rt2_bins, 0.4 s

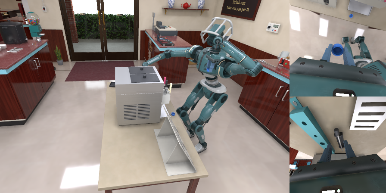R 561 -409 86, 27 44 -86, -95 25 -17, 38. L 341 298 496, 5 -2 -100, -26 -97 1, 34. Base. Camera 1251 1161 944, -36 -78 -52, -92 40 3

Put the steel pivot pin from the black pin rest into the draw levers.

0 134 126 102 128 128 128 166 128 128 128 128 128 128 254 128 128 128
